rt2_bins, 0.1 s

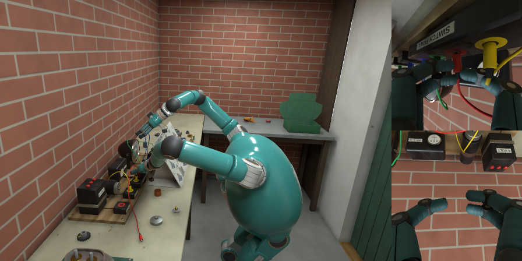R 593 -1 329, 74 7 -67, -11 99 -1, 26, tips 0 -22 130, 12 21 131, -12 21 131. L 627 -84 76, 58 -57 -58, 70 72 0, 5, tips 0 13 128, 12 -11 130, -12 -5 129. Base. Camera 232 1186 752, 6 -95 -31, -100 -7 4

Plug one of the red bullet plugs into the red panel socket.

0 128 128 128 128 128 128 204 128 128 128 128 128 128 128 128 128 128 128 126 128 128 128 255 128 127 127 128 129 127 128 129 127 128 128 128
